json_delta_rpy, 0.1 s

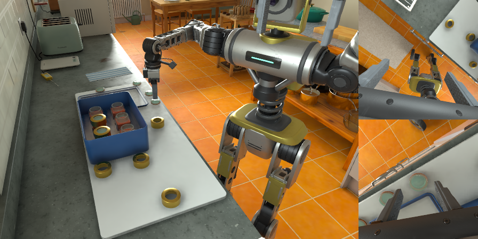R 162 -451 68, 0 0 -100, 68 73 0, 63. L 369 163 480, 0 0 -100, 0 -100 0, 110. Base. Camera 878 343 615, -62 -56 -54, -67 74 -1

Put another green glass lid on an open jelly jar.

{"right": {"position": {"x": -0.4, "y": -0.2, "z": -0.1}, "grip": 0.49}}
